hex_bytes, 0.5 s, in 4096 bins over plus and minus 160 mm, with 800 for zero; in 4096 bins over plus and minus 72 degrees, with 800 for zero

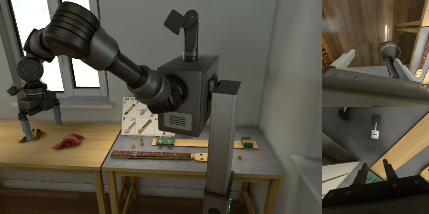R 151 795 1535, 0 100 0, 77 0 -64, 43. L -402 359 706, 0 100 0, 39 0 92, 110. Base. Camera 1692, -1 38 93, 100 2 0

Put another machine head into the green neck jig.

B488958C97FE7FF9DE94F800800800800800800000800800800
